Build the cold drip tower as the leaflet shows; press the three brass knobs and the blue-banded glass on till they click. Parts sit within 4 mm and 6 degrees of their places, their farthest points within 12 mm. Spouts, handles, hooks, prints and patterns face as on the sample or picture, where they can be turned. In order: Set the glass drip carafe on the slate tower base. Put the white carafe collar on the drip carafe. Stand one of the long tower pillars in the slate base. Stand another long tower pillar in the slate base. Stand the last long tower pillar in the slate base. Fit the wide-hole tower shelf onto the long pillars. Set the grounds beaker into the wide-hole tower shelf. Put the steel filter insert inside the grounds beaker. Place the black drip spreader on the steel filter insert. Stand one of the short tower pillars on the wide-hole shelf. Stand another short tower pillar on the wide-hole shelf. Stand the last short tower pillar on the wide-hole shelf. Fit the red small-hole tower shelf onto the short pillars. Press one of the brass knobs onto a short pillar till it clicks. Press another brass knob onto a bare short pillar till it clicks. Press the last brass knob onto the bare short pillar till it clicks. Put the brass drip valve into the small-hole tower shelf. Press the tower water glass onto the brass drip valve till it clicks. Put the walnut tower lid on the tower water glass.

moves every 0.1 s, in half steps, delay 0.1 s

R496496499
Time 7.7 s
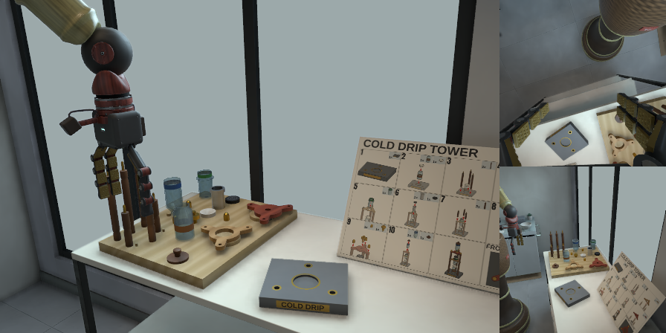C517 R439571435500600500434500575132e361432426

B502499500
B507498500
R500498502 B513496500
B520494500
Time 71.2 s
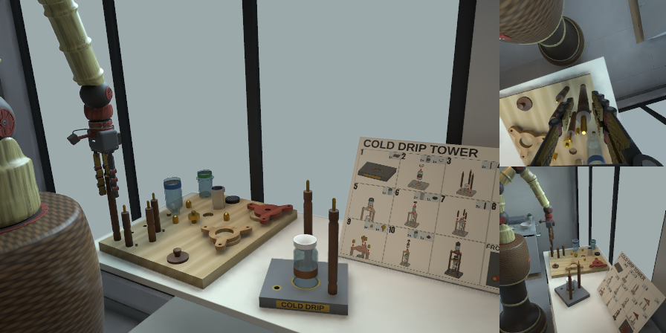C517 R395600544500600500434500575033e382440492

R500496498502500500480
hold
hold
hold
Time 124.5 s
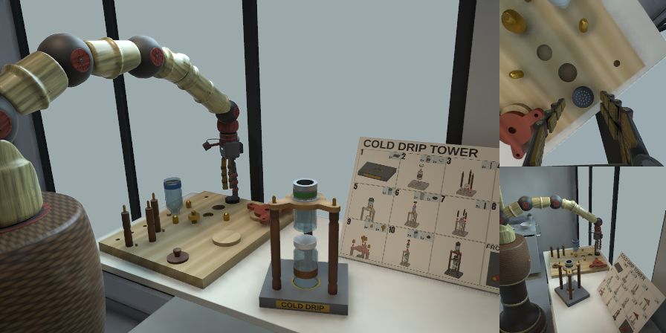C517 R481628611500600500471500596075e430507534

R499498498
R499504498
R499512496
R499522496
R501530496500500500470
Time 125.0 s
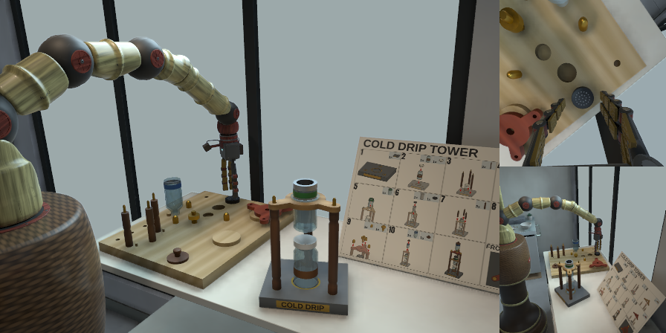C517 R481630611500600500471500596075e430509534

R500526498
R499516498
R499502498
hold
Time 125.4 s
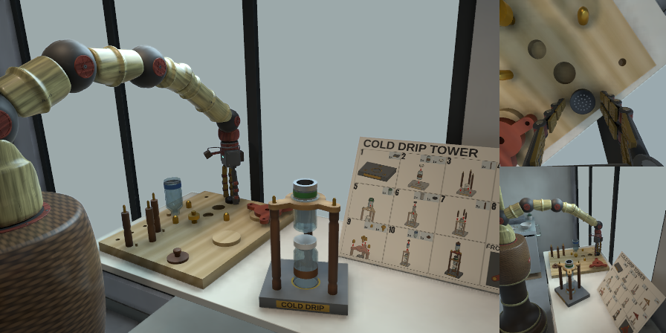C517 R481636612500600500471500596071e430513535

hold
R499496496500500500477
hold
hold
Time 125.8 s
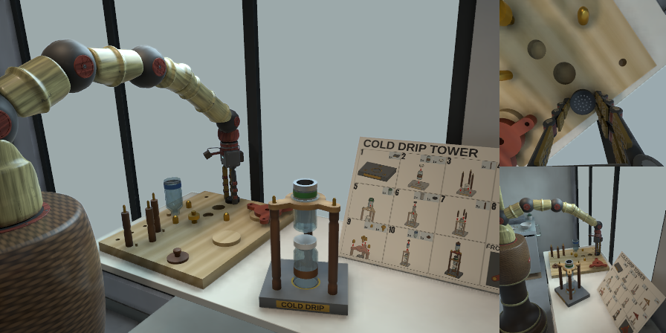C517 R481636611500600500471500596052e430513535

hold
hold
hold
R499494496
R499490496
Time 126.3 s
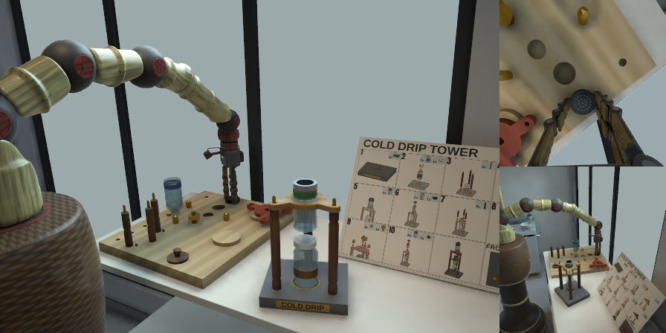C517 R481636611500600500471500596052e430513535

R499478494
R502466490
R505450479
R508440465
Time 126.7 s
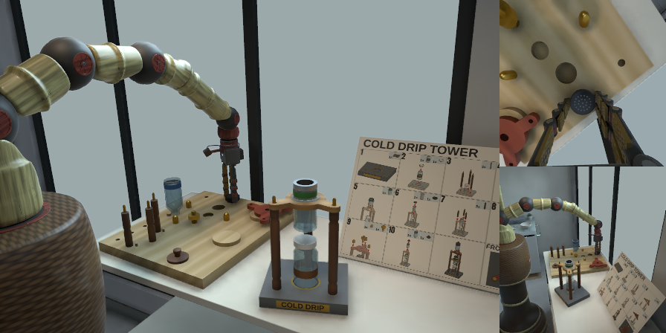C517 R482630609500600500471500596052e430507533

R514430450
R519430437500500502500
R523432425
R525436419
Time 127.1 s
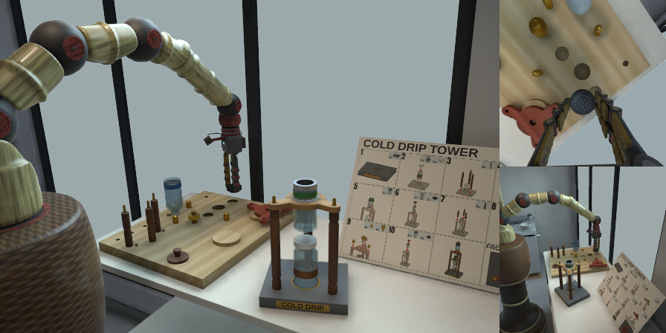C517 R486616597500600501471499596052e431489525

R528438416
R528440414
R528442412
R529446410
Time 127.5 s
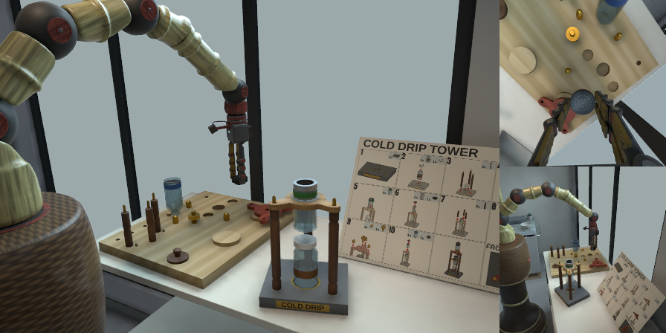C517 R491605581500600501471499596052e432474513

R529448410
R531450411
R531452409
R531454409
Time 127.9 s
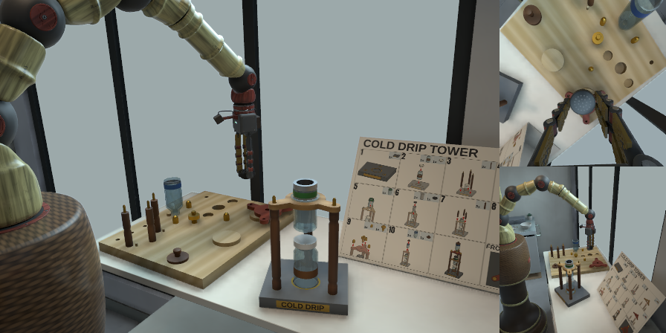C517 R497594561500600501471499596052e433464500

R532454407
R532454407
R534456407
R534458407
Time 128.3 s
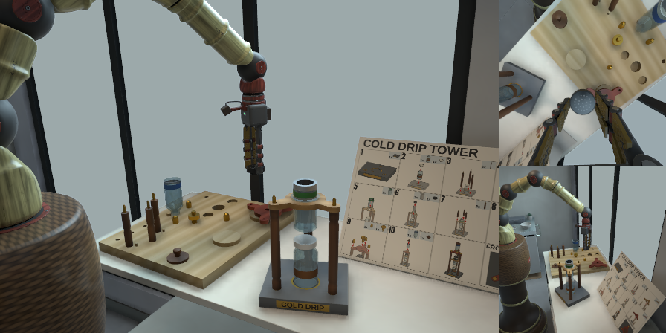C517 R504585542500600501471499596052e433455488

R532460407
R532462407
R532462405
R532462405
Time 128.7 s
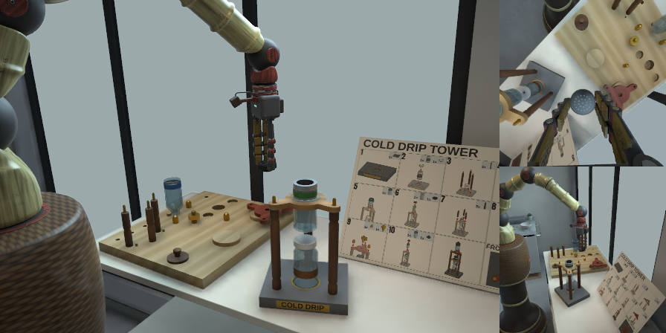C517 R511577521499600501471499596052e433450477

R532464407
R532466407
R532468405
R532470407
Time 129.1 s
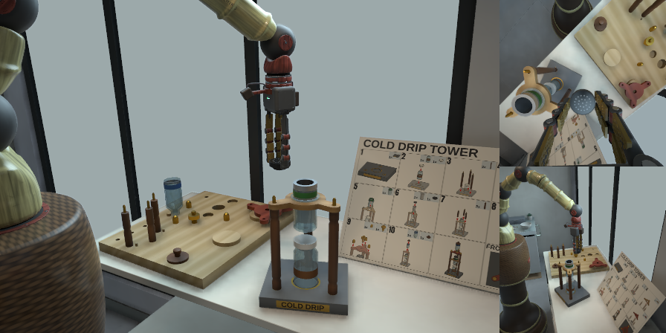C517 R519569498499600501471499596052e433447467

R531474411
R528478416
R522488429
R517494444
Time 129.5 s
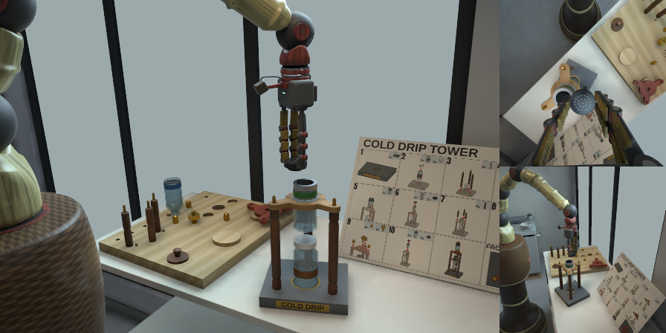C517 R525565481499600501471499596052e435446459

R510500463
R505504479
R500504492
R499502498
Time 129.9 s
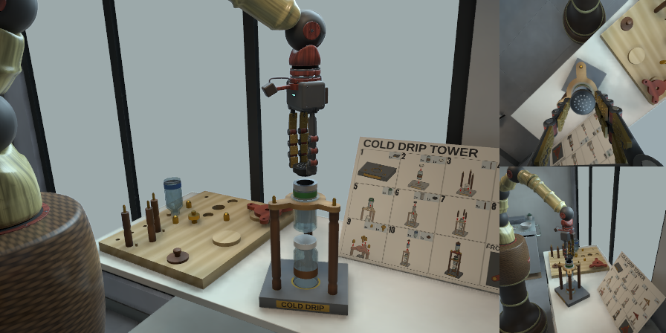C517 R528566474499600500471500596052e437447457

hold
hold
hold
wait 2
R493496503
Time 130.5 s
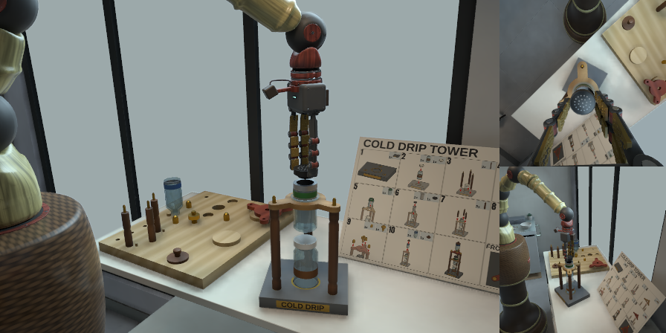C517 R528567473499600500471500596052e437447457

R493496504
hold
hold
hold
R498502500
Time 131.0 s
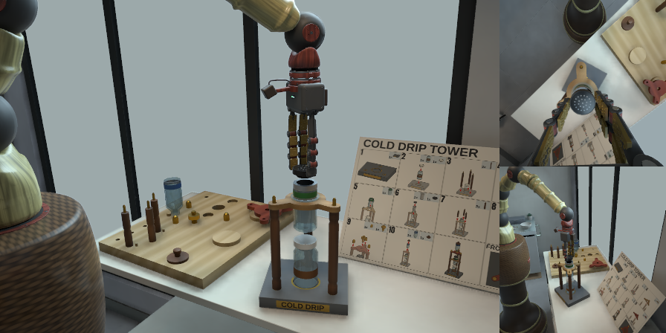C517 R528567474499600500471500596052e437447457

R498508500
R496512499
R496510501
R496510501
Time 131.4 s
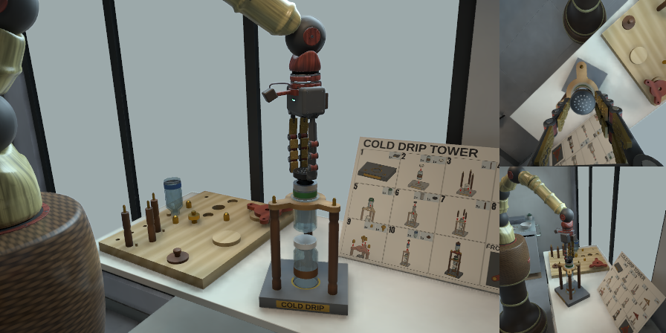C517 R528569474499600500471500596052e438448457

R498508500
R498506500
R498504500
R496502499
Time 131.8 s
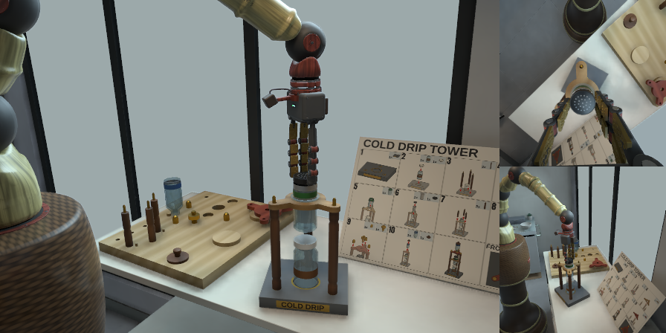C517 R528572474499600500471500596052e439449457

hold
hold
R496496501500500500516
hold
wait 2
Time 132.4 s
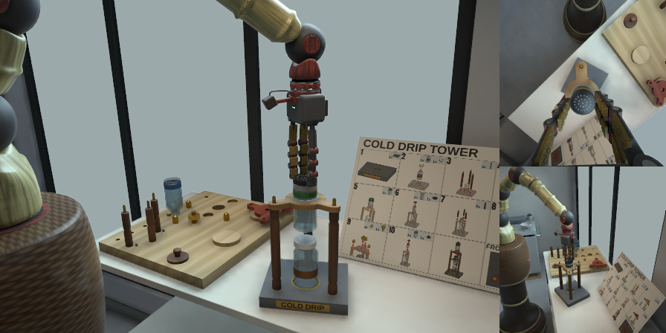C517 R528572474499600500471500596052e439449457

hold
hold
hold
hold
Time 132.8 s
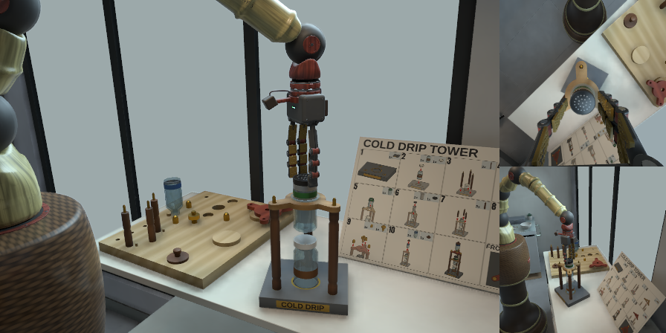C517 R528572474499600500471500596068e439449457

hold
R498492500
R496486501
R493478503
R484472509500498500474
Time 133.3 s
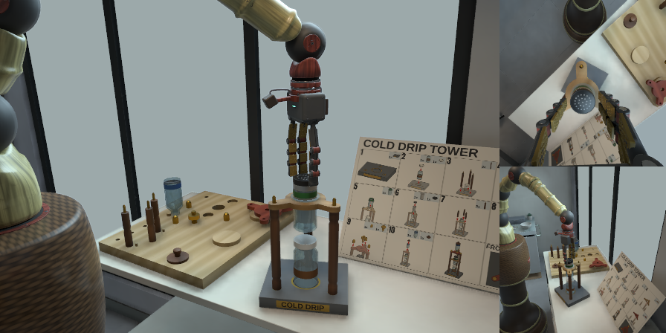C517 R528571474499600500471500596068e438448457

R474468516500496498500
R459474527500494498500
R442482538500492500500
R428492547500490502500
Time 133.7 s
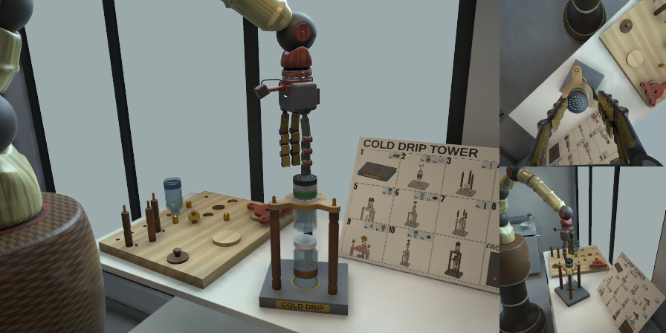C517 R521566479501600500468500595059e430443459

R420502553500488502500
R413510556500488500500
R409514557500488500500
R409516555502488500500
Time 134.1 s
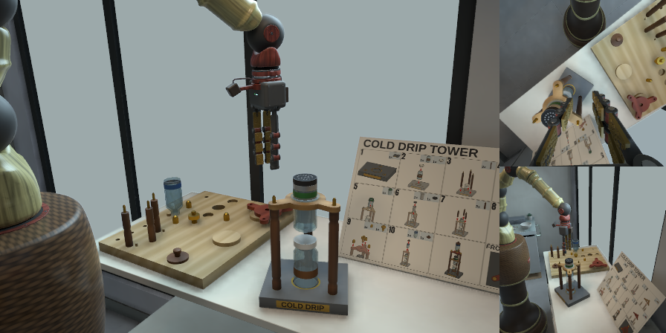C517 R504567491501600499459501591042e420438463

R411520555501488502500
R411522555501488502500
R412524554501488502500
R410524551502488500500
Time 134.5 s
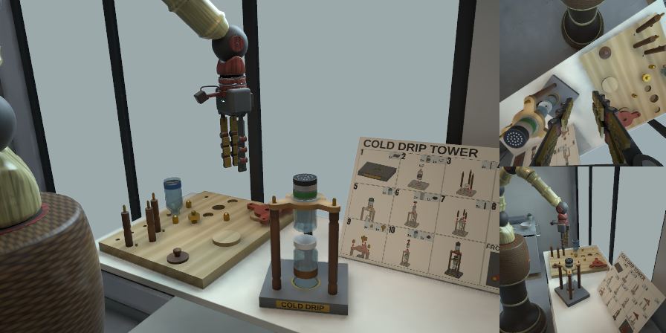C517 R484573503500600500451500587042e411436467

R410524551502488500500
R411526549501488502500
R413528550501488502500
R413528550502488500500
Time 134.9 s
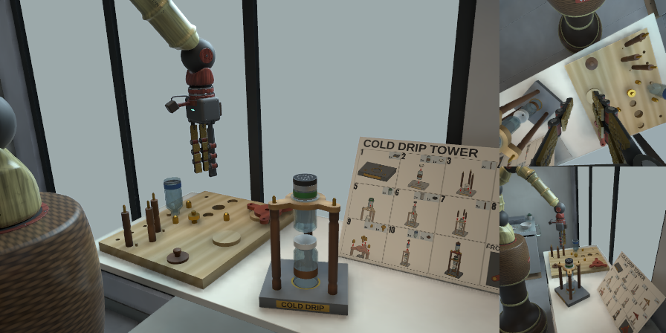C517 R465579515500600500443500582042e404436471

R413528550502488500500
R411532547501486502500
R412534545501486502500
R415534546501488502500
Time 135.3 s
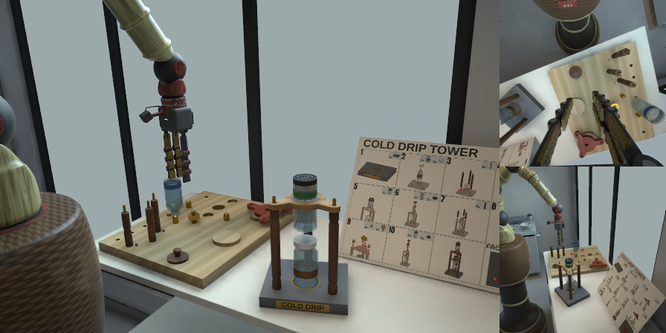C517 R446586526501600499435501576042e399437477

R418534545501488502500
R424536538502490500500
R435536532502492500500
R452532522503492503500
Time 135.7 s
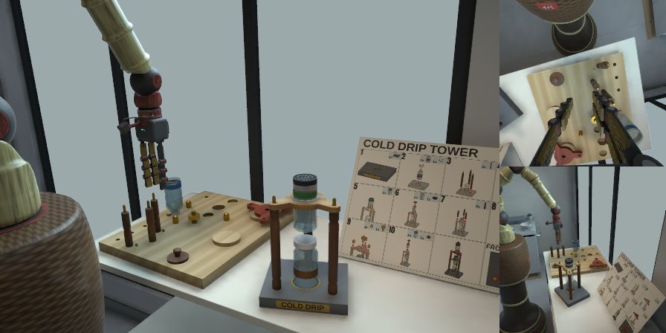C517 R428594536501600499429501571042e395440485

R470526516
R484516507501498502500
R494508501
R498502500
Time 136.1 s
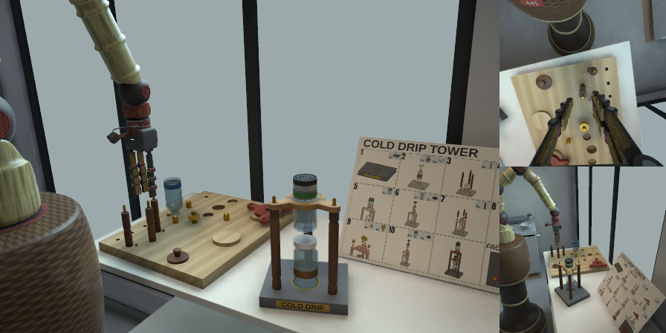C517 R422600539500600500427500569042e395443489

hold
hold
hold
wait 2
R503498495
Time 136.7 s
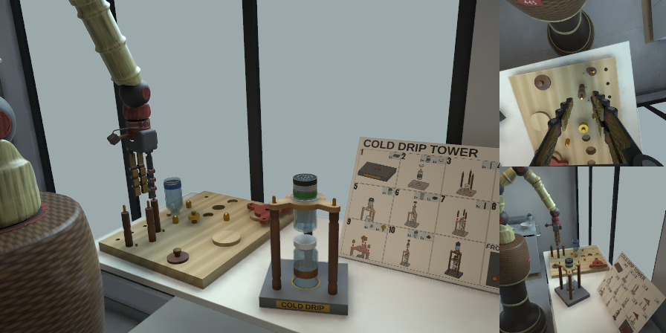C517 R422600540500600500427500569042e395443489

hold
hold
R501496496
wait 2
R499502496
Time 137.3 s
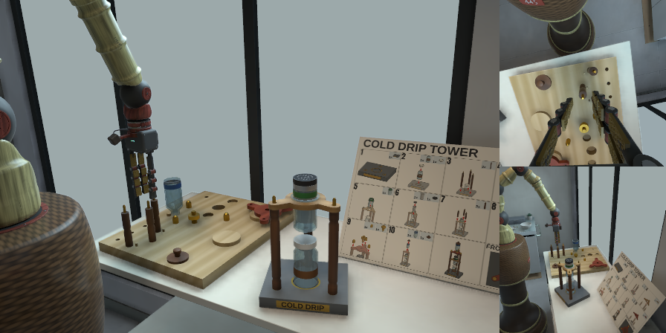C517 R423600539500600500427500569042e395443489

R499510498
R499524498500500498500
R500540498
R499554496
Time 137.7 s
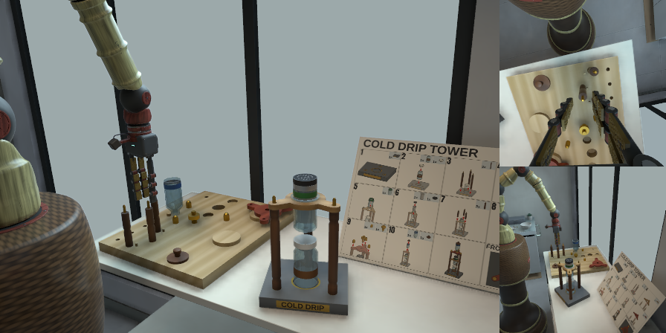C517 R423606539500600500427500569042e397446493

R499560496
R499556496
R500546498502500500471
R499532496
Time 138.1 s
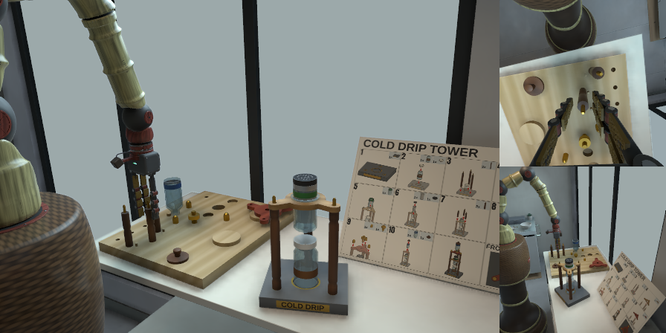C517 R422619539500600500427500569042e401455500

R500518498
R499508496
hold
hold
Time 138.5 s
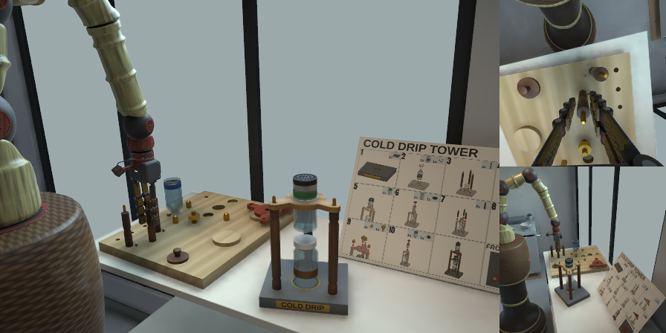C517 R422622539500600501427500569023e402457502

R500496498500500500487
hold
hold
hold
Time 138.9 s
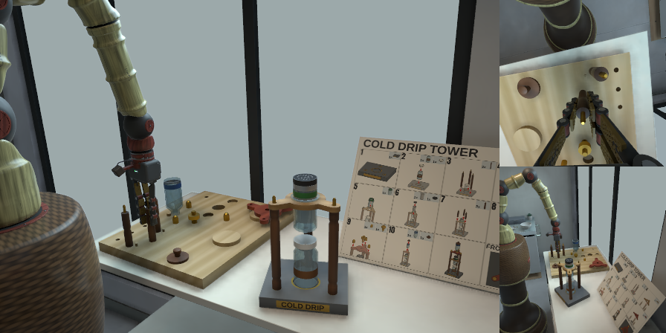C517 R423622539500600500427500569020e402457502

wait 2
R499494498
R501490496
R503478495
R508466494
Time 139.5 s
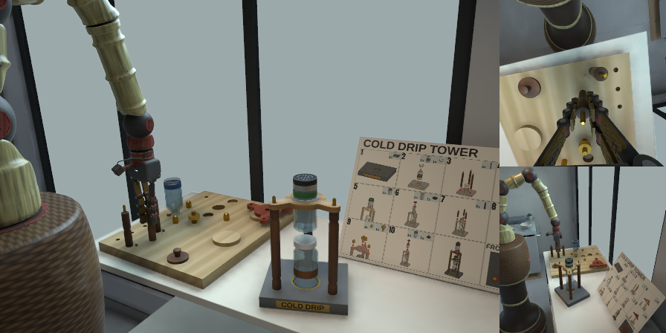C517 R423620539500600501427500569020e402455501

R515450487
R527436480
R540426470
R551422465
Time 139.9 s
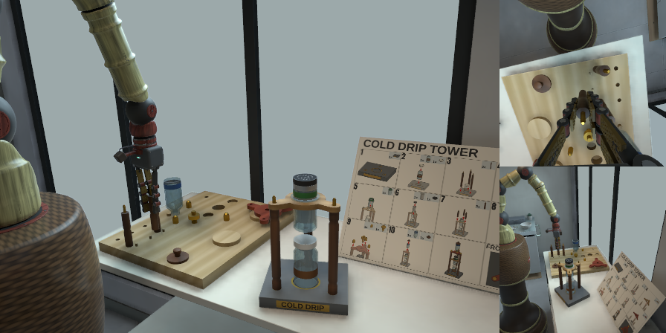C517 R428608535500600501427499569020e401447491

R558420460
R563422459
R566426456
R568430454
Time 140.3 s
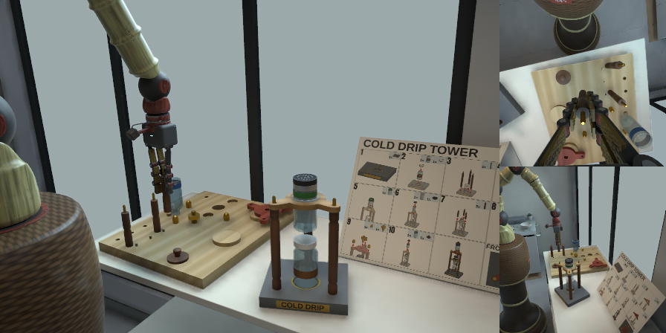C517 R442591526500600501427499569020e400438478

R570432453
R572432453
R573436449
R575438450
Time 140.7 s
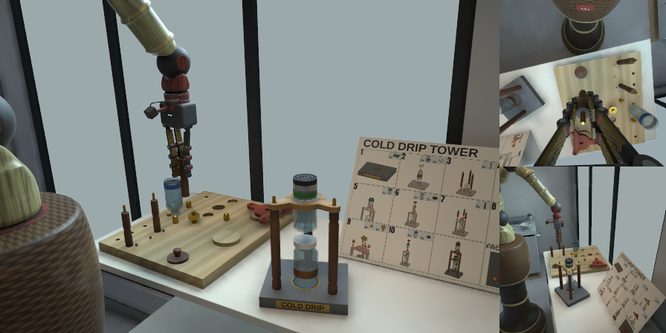C517 R457577516499600501427499569020e400434468

R577442450
R578444448
R580446447
R580450445
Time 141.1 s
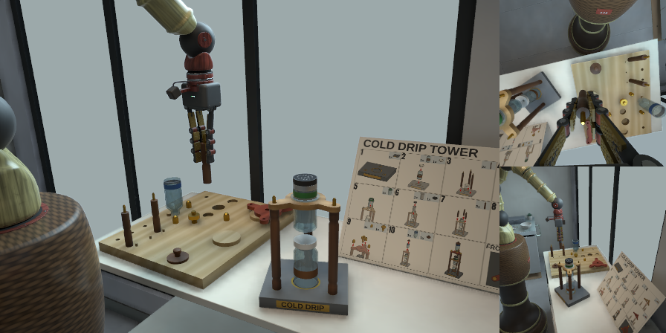C517 R474565505499600501427499569020e402432463

R582454445
R582456445
R584460446
R585464444
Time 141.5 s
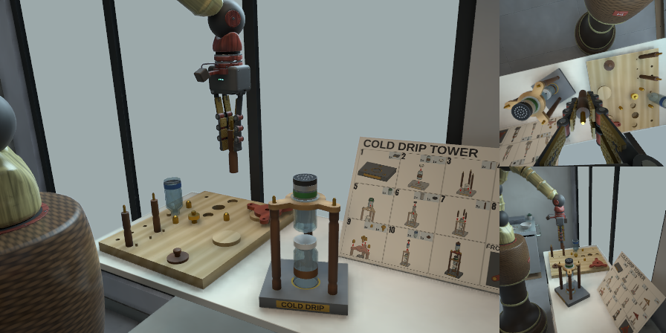C517 R492556493499600501427499569020e409432460

R585468444
R585472444499500498500
R585478442
R585484442
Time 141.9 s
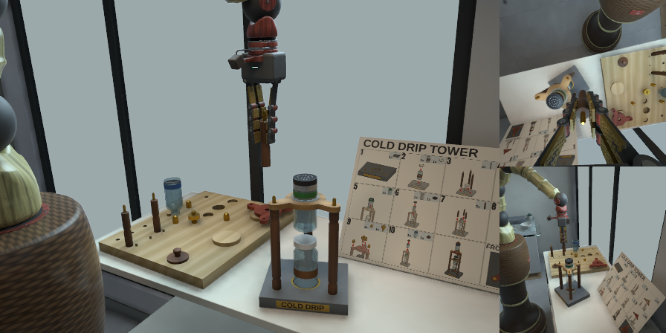C517 R511550481499600501427499569020e420435457

R585492444
R583500443
R580510447
R573518451
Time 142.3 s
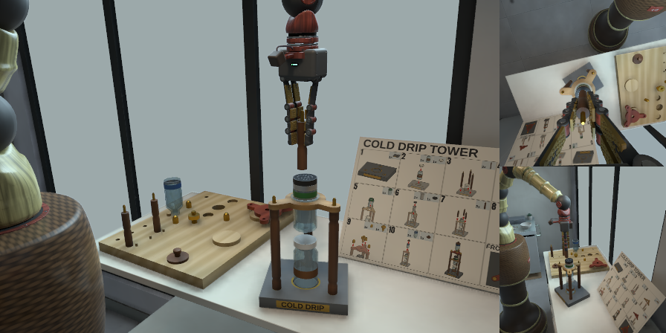C517 R530551468499600501427499569020e434443454

R558526460
R542530471
R524530483
R510524492
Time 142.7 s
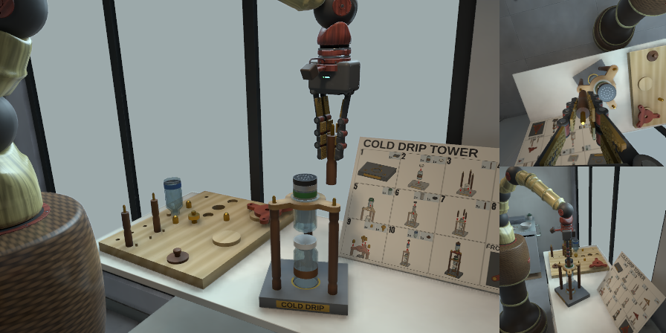C517 R541558461500600501427499569020e443450452

R500514498
R498504500
hold
hold
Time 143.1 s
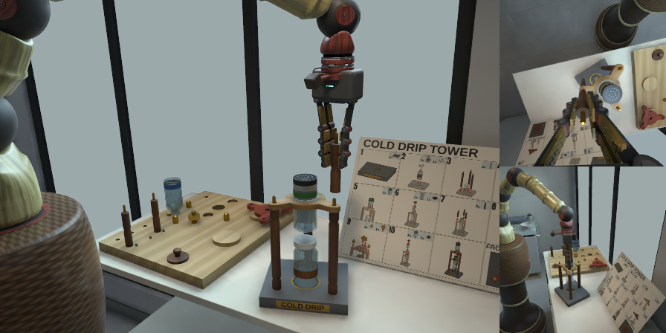C517 R542560460500600500427500569020e444451451

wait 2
R496496501
R493496503
R493496504
hold
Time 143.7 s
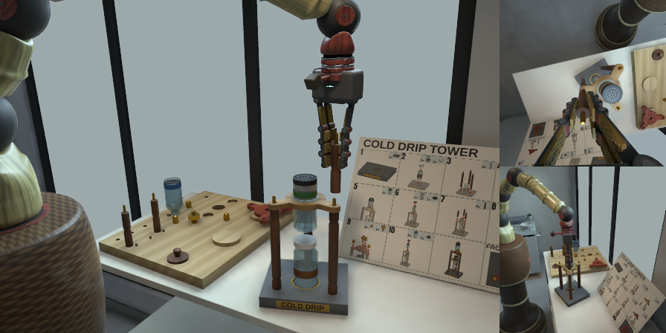C517 R542560461500600500427500569020e444451452

hold
R496496499
hold
R496500499
R494506499
